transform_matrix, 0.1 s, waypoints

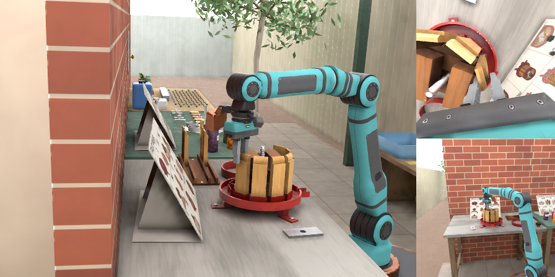R 728 282 178, 0 1 -100, 85 52 0, 21. Camera 1168 1720 594, -22 -95 -23, -98 22 4
matrix: -0.525 0.851 0.002 0.728 0.851 0.525 0.006 0.282 0.004 0.005 -1.000 0.178; gripper: 0.021

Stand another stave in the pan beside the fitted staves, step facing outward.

matrix: -0.534 0.845 0.009 0.728 0.845 0.534 0.001 0.278 -0.004 0.008 -1.000 0.217
